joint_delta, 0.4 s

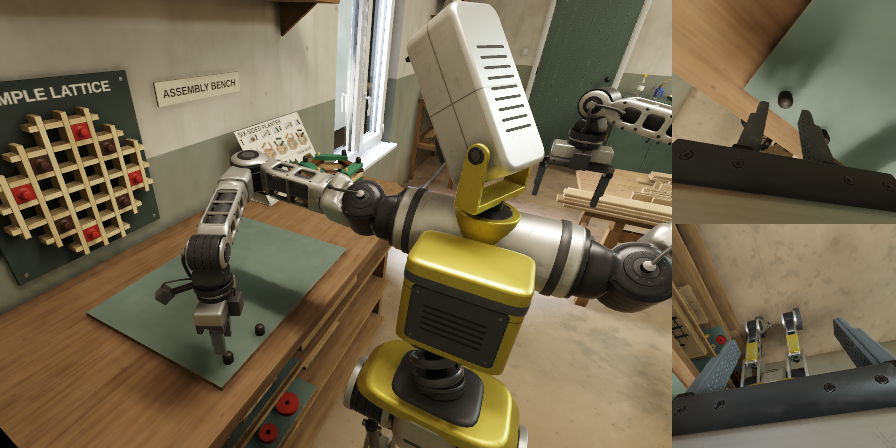R joints 129 39 -99 104 -57 97 -115, 378 -142 295, 0 0 -100, 0 -100 0, 110. L joints 127 85 59 124 91 83 -90, -205 398 77, 0 0 -100, 87 49 0, 36. Torso joints 402. Base. Camera -553 -20 632, 78 40 -49, 47 -88 3

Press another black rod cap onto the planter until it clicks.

L537509547496549431495500 B500500500
